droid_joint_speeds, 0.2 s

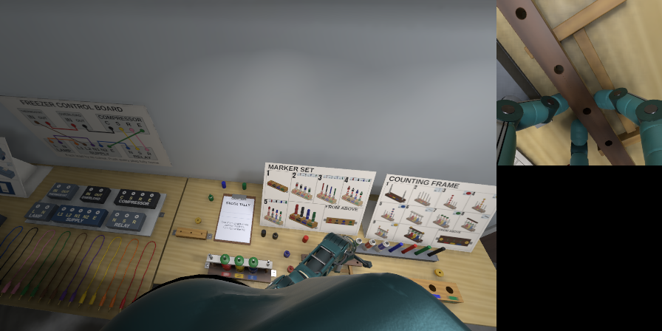R joints 85 18 56 -18 -37 -153, 101 -451 804, 0 0 -100, 19 98 0, 27, tips 0 -20 151, 23 13 153, -17 10 151. Torso joints 818. Base. Head -35 52. Camera 92 -43 1706, 50 -35 -79, -57 -82 0

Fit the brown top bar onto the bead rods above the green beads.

[0.00, 0.00, 0.00, 0.00, 0.00, 0.00, 0.92, 0.000, 0.000, 0.000, 0.000, 0.000, 0.000, 0.000, 0.000, 0.000, 0.000, 0.000, 0.000, 0.00, 0.00, 0.00]
